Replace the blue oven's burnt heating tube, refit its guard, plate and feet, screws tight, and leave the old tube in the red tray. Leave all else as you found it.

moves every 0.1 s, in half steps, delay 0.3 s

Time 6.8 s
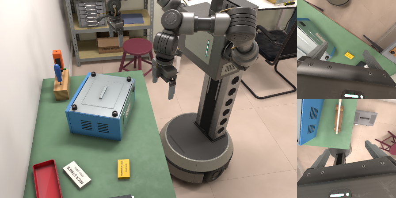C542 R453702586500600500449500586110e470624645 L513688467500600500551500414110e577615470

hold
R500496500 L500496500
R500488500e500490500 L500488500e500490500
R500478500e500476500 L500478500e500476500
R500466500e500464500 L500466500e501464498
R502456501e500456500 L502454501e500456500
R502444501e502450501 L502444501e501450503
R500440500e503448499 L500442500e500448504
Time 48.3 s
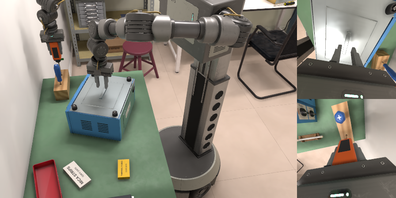C542 R375710562500600500402500481042e417619602 L444717501500600500402500517030e489622468

R500526500
R500534500
R500542500
R503544499
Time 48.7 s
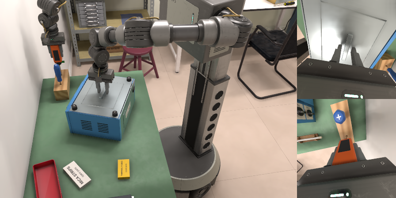C542 R375715562500600500402500481042e417622601 L444723501500600500402500518030e489626469

R501538498
R501522498
hold
R503498499 L503500499
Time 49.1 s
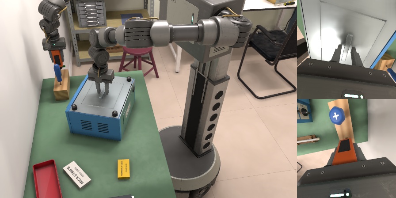C542 R375723562500600500402500481042e416628600 L444723501500600500402500518030e489626469

hold
hold
hold
R500498500500500500528 L500500500500502500470
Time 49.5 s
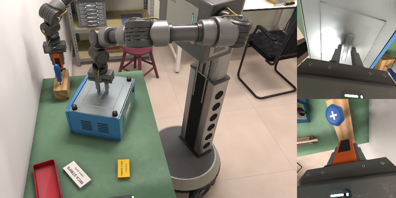C542 R375726562500600500402500481042e416629599 L444724501500600500402500518030e489626468

hold
hold
hold
hold
hold
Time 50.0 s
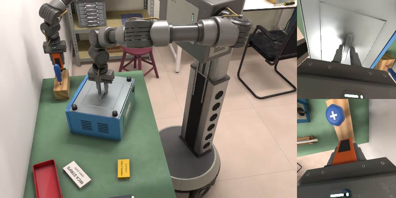C542 R375725562500600500402500481053e416629599 L444724501500600500402500518014e489626469

hold
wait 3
R502498501
R502484501
R501466498
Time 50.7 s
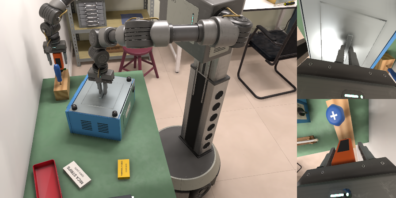C542 R375725562500600500402500481070e416629599 L444724501500600500402500518014e489626469

R501440498
R500420500
R500410500e507438508
R500412500
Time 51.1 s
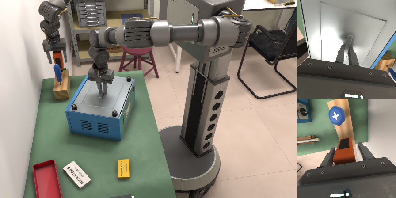C542 R375720562500600500402500481070e417625600 L444724501500600500402500518014e489626469

R503430499
R501450498
R500474500
hold
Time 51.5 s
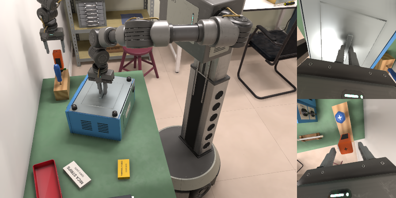C542 R375704562499600500402499481070e418615602 L444724501500600500402500518014e489626469

hold
hold
hold
hold
hold
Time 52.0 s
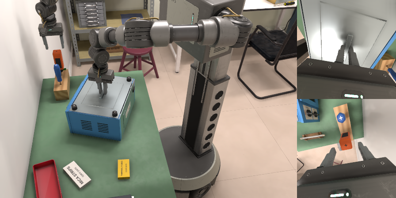C542 R375701562500600500402500481070e418613602 L444724501500600500402500518014e489626469

hold
L502496501
L503494499
L501490498
L501486498
L500482500
L502482501
L502486501
L502492501
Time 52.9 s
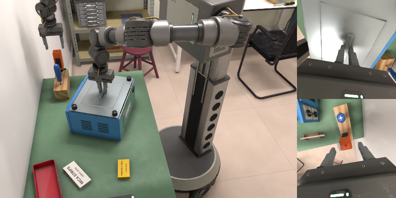C542 R375701562500600500402500481070e418613602 L444722501500600500402500518014e489624468

hold
hold
L500494500
L500490500
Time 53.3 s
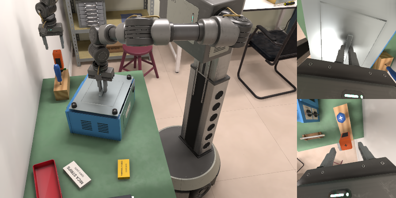C542 R375701562500600500402500481070e418613602 L444720501500600500402500518014e489623468

L504482497
L509476491
L517472479
L527476469e514472462
L536482455e520476447
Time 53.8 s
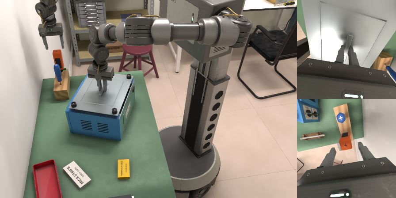C542 R375701562500600500402500481070e418613602 L445718501500600500402500518014e490621467

L542486447e524480438
L545490442e528482436
R503500499500500500460 L547492441
R515498487500502500500 L547494441
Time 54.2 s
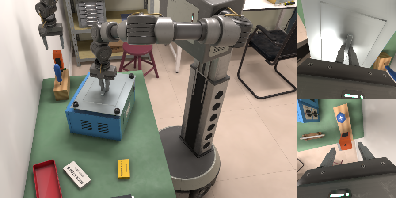C542 R375701562500600500402500481070e418613602 L450714494500600500402500518014e493617457

R534496472500504500500 L547494441
R558494451500508500500 L548496439
R576492433500512500500 L549494437
R589494421500512500500 L548494439
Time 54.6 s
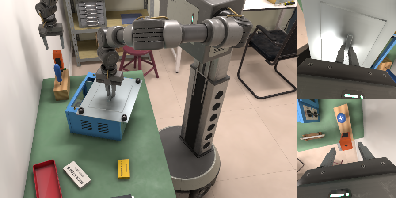C542 R377701560500600500402500482056e418613602 L458713483499600500402499518014e500615445

R595496418500512500500e504484462 L548494439
R595502418500514500500e505480449 L547496441
R595504418500516500500e507482441 L548496439
R595506418501516498500 L549494442
